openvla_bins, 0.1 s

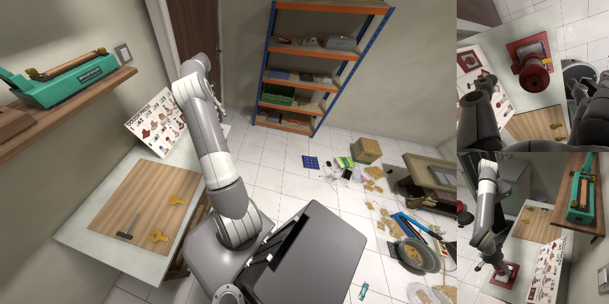R -138 -260 966, 0 61 79, 79 48 -37, 144, tips 0 -85 177, 30 124 157, 0 82 179, -30 123 159. Base. Camera 1628, 0 -61 -79

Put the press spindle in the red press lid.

127 126 122 127 127 127 217 128 131 128 128 128 128 128 125 128 128 128 128 128 128 128
